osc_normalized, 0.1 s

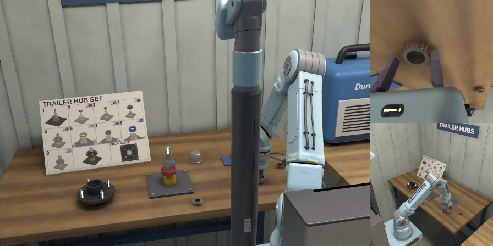R 509 -56 24, -1 0 -100, -96 26 1, 64. Base. Camera -688 385 791, 91 -13 -39, -16 -99 -4

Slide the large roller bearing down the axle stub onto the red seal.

[0.000, 0.000, 0.000, 0.000, 0.000, 0.000, -0.77, 0.000, 0.000, 0.000]
